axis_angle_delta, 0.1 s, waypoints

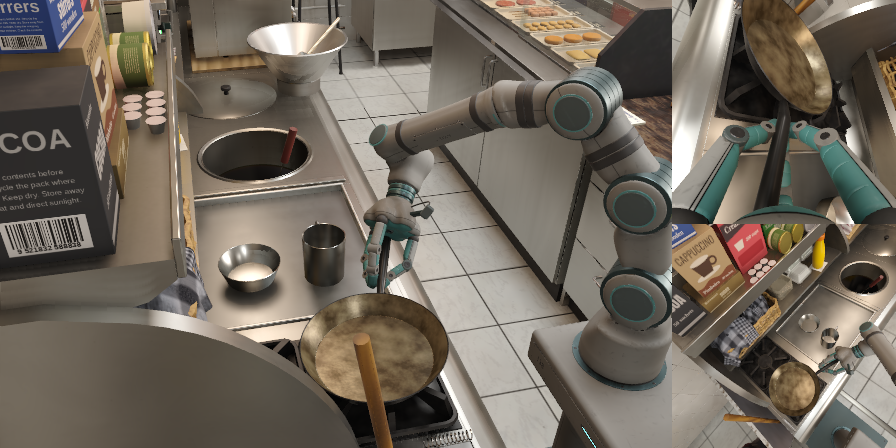R 450 -230 992, 46 70 -55, 89 -37 27, 0, tips 0 -13 180, 4 4 178, -11 3 178. Camera 755 765 1840, -18 -81 -57, -98 22 0

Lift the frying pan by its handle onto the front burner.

position: -0.3 0.1 -1.9; rotation: -0.67 0.44 0.60 1.0; gripper: 0.0; thumb: 0.0 2.3 -1.5; index: -0.9 -1.3 -0.8; middle: 0.5 0.1 -0.2
